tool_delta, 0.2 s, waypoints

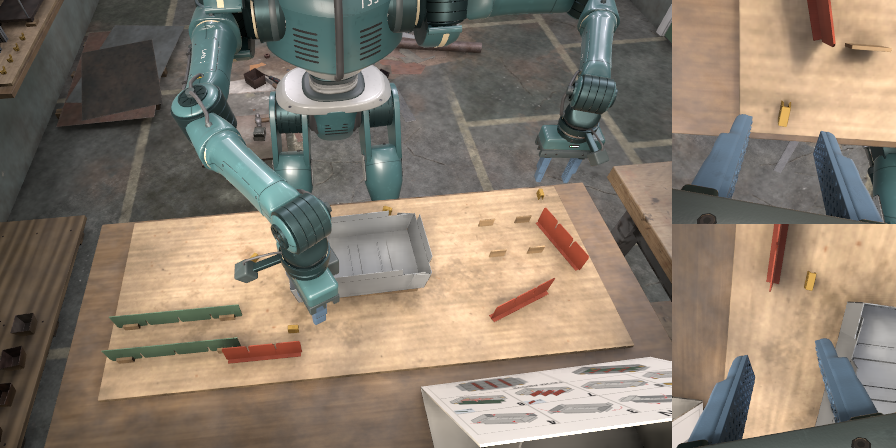R -55 674 354, 0 100 -1, -47 1 88, 46. L 446 743 688, 0 100 -1, -100 0 6, 46. Base. Camera 833, -2 80 61, 100 2 0

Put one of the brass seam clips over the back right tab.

R511504513500500518500 L501501500 B500500500
